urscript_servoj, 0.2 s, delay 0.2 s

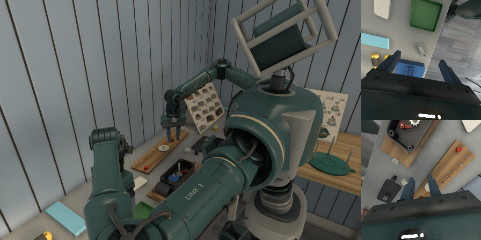R joints 104 25 -113 101 -79 72 -69, 438 -79 986, -1 1 -100, 64 77 0, 32. L joints 123 88 -120 126 -87 91 -51, 327 366 1028, 0 -1 -100, -100 -1 0, 99. Torso joints 446. Base. Camera -48 632 1494, 48 -76 -43, -84 -54 1
servoj([1.8202, 0.4435, -1.9661, 1.7628, -1.3823, 1.2509, -1.2043]) # right
rq_move(180) # right
servoj([2.1422, 1.5282, -2.0985, 2.2064, -1.5206, 1.5919, -0.8930]) # left
rq_move(26) # left
set_torso([0.446])
set_base([0.000, 0.000, 0.0000])

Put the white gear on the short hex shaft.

servoj([1.7422, 0.4496, -1.9482, 1.4065, -1.3539, 1.3045, -1.5505]) # right
